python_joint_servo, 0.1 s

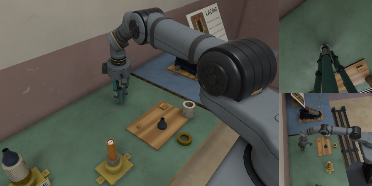R joints 20 -4 82 44 -15 56 -44, 720 -202 36, 11 -3 -99, 22 -97 5, 32. Torso joints 872. Camera 110 302 620, 56 -59 -58, -74 -68 -2
arm.servo_j([0.353, -0.071, 1.425, 0.764, -0.258, 0.980, -0.766])
arm.gripper.move(0.032)
torso.move(0.872)

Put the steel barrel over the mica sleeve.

arm.servo_j([0.362, -0.086, 1.304, 0.896, -0.253, 0.961, -0.754])
arm.gripper.move(0.023)
